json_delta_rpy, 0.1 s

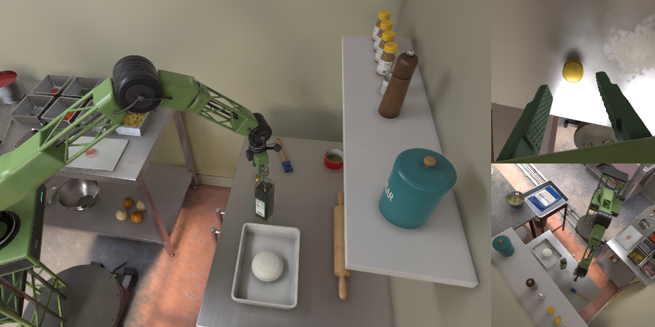R 1026 43 58, 0 0 -100, 5 -100 0, 56. Camera 743 -812 1141, 17 63 -75, 95 -30 -4

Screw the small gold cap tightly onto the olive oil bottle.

{"arm": {"position": {"x": 0.7, "y": 0.7, "z": -9.6}}}
